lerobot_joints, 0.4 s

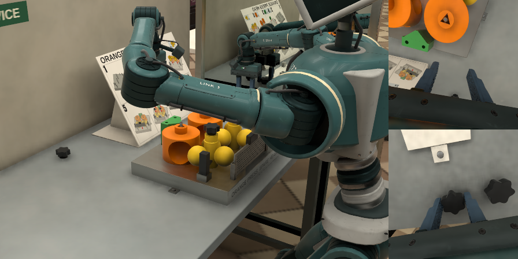R joints 93 57 -110 48 -77 79 -105, 519 -550 16, -2 0 -100, 100 7 -2, 41. L joints 105 32 -86 89 -78 102 -119, 483 139 209, 0 0 -100, -4 100 0, 54. Torso joints 364. Base. Camera -236 1103 644, 47 -79 -40, -86 -52 1
{"right_j1.pos": 92.6, "right_j2.pos": 56.5, "right_j3.pos": -109.6, "right_j4.pos": 47.5, "right_j5.pos": -77.0, "right_j6.pos": 79.4, "right_j7.pos": -104.6, "right_grip.pos": 38, "left_j1.pos": 104.6, "left_j2.pos": 32.4, "left_j3.pos": -85.6, "left_j4.pos": 89.1, "left_j5.pos": -77.8, "left_j6.pos": 102.1, "left_j7.pos": -119.0, "left_grip.pos": 49, "t1.pos": 364.4, "forward.pos": 0.0, "left.pos": 0.0, "turn_left.pos": 0.0}

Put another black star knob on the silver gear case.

{"right_j1.pos": 92.5, "right_j2.pos": 56.5, "right_j3.pos": -109.6, "right_j4.pos": 47.3, "right_j5.pos": -77.0, "right_j6.pos": 79.4, "right_j7.pos": -104.8, "right_grip.pos": 0, "left_j1.pos": 104.6, "left_j2.pos": 32.4, "left_j3.pos": -85.6, "left_j4.pos": 89.1, "left_j5.pos": -77.8, "left_j6.pos": 102.1, "left_j7.pos": -119.0, "left_grip.pos": 49, "t1.pos": 364.4, "forward.pos": 0.0, "left.pos": 0.0, "turn_left.pos": 0.0}
